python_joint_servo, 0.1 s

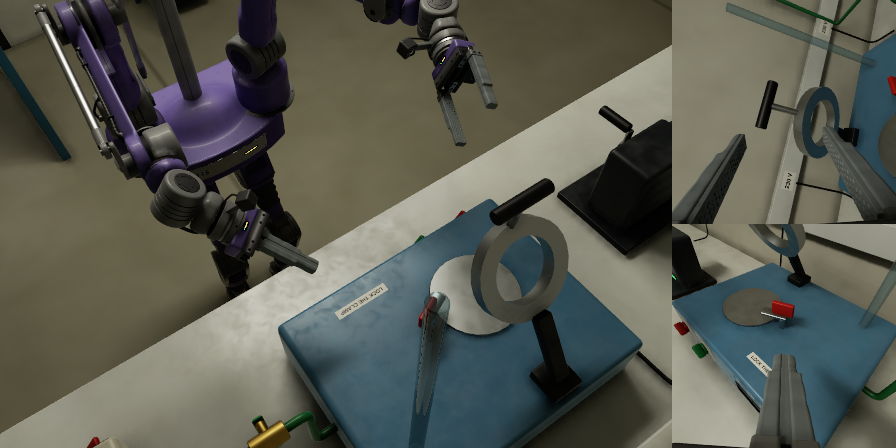R joints 4 18 97 51 51 115, 664 -74 1151, 62 57 -54, 66 -75 -3, 0. L joints 19 13 89 88 43 23, 681 240 1311, 91 -41 -10, -25 -32 -91, 80. Torso joints 321. Camera 1156 -271 1995, -52 27 -81, 54 84 -7
right.servo_j([0.061, 0.318, 1.686, 0.897, 0.888, 2.003])
right.gripper.move(0.000)
left.servo_j([0.333, 0.223, 1.551, 1.538, 0.755, 0.398])
left.gripper.move(0.080)
torso.move(0.321)

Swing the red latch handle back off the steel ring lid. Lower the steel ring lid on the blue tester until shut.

right.servo_j([-0.029, 0.455, 1.646, 0.761, 0.795, 2.157])
left.servo_j([0.242, 0.294, 1.508, 1.608, 0.535, 0.150])
